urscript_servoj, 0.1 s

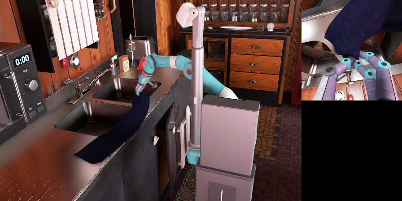R joints -76 48 50 -11 68 -116, 177 574 1073, -2 45 -90, -99 14 9, 0, tips 0 1 120, 10 16 122, -10 -2 122. Torso joints 582. Camera -1278 -195 1839, 81 38 -45, 40 -91 -7
servoj([-1.3284, 0.8331, 0.8666, -0.1847, 1.1906, -2.0248])
rq_move(255)
set_thumb([0.000, 0.001, 0.120])
set_index([0.010, 0.016, 0.122])
set_middle([-0.010, -0.002, 0.122])
set_torso([0.582])

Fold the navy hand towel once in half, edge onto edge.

rq_move(254)
set_thumb([0.000, 0.010, 0.115])
set_index([0.010, 0.010, 0.120])
set_middle([-0.010, -0.012, 0.117])
